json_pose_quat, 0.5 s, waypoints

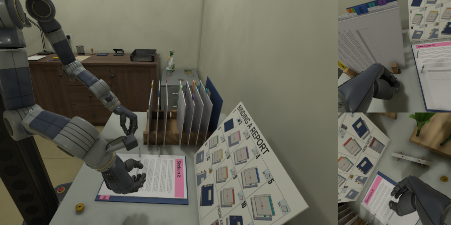R 384 -426 131, 57 65 -50, 0 -61 -79, 12, tips 15 33 124, 21 60 125, 4 61 125, -13 62 121, -28 63 109. L 381 -104 50, -7 -39 -92, -99 -6 10, 0, tips 15 -41 124, 21 -51 126, 4 -49 125, -12 -51 122, -28 -53 109. Base. Camera 339 -854 561, 26 84 -48, 96 -29 1
{"right": {"position": [0.384, -0.426, 0.131], "rotation": [0.419, -0.858, 0.130, -0.268], "gripper": 0.012, "thumb": [0.015, 0.033, 0.124], "index": [0.021, 0.060, 0.125], "middle": [0.004, 0.061, 0.125], "ring": [-0.013, 0.062, 0.121], "little": [-0.028, 0.063, 0.109]}, "left": {"position": [0.381, -0.104, 0.050], "rotation": [0.171, 0.719, -0.665, 0.109], "gripper": 0.000, "thumb": [0.015, -0.041, 0.124], "index": [0.021, -0.051, 0.126], "middle": [0.004, -0.049, 0.125], "ring": [-0.012, -0.051, 0.122], "little": [-0.028, -0.053, 0.109]}, "base": [0.000, 0.000, 0.000]}

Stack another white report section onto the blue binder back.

{"right": {"position": [0.421, -0.383, 0.277], "rotation": [0.351, -0.893, -0.101, -0.264], "gripper": 0.014, "index": [0.021, 0.061, 0.125], "middle": [0.004, 0.062, 0.125], "ring": [-0.012, 0.062, 0.121], "little": [-0.027, 0.064, 0.109]}, "left": {"position": [0.381, -0.105, 0.050], "thumb": [0.015, -0.044, 0.123], "index": [0.021, -0.048, 0.125]}}
